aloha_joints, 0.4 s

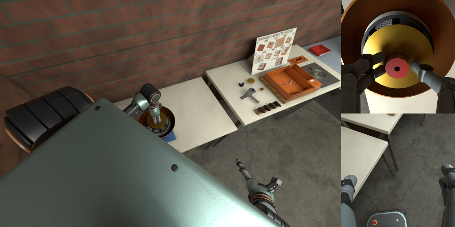R joints -45 -6 141 0 -50 89, 347 -228 312, 71 -1 -70, -7 -100 -6, 126, tips 0 -75 145, 12 74 147, -12 74 147. L joints -15 24 119 24 -102 -115, 334 315 235, 0 -1 -100, 60 80 -1, 39, tips 0 29 145, 12 -27 147, -12 -27 146. Torso joints 933. Base. Camera 104 40 916, 39 29 -87, 59 -81 0
[-0.259, 0.416, 2.082, 0.416, -1.782, -2.006, 0.31, 0.000, 0.029, 0.145, 0.012, -0.027, 0.147, -0.012, -0.027, 0.146, -0.792, -0.110, 2.461, -0.007, -0.879, 1.557, 1.00, 0.000, -0.075, 0.145, 0.012, 0.074, 0.147, -0.012, 0.074, 0.147, 0.933, 0.000, 0.000, 0.000]

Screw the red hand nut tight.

[-0.271, 0.423, 2.091, 0.420, -1.772, -1.061, 0.32, 0.000, 0.029, 0.145, 0.012, -0.027, 0.147, -0.012, -0.028, 0.146, -0.792, -0.110, 2.461, -0.007, -0.879, 1.557, 1.00, 0.000, -0.075, 0.145, 0.012, 0.074, 0.147, -0.012, 0.074, 0.147, 0.933, 0.000, 0.000, 0.000]
